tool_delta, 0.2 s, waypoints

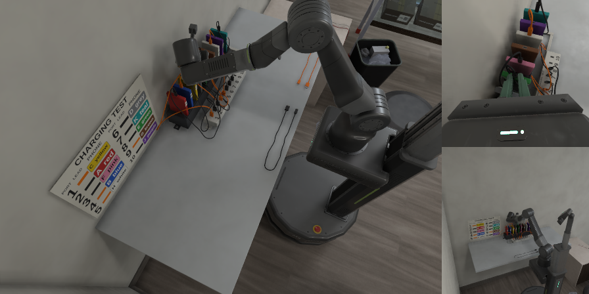R -95 793 777, 4 79 61, 100 -1 -5, 11. Base. Camera 991, 0 89 46, 100 0 0

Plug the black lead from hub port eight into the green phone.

R496500504500500500489 B500500500
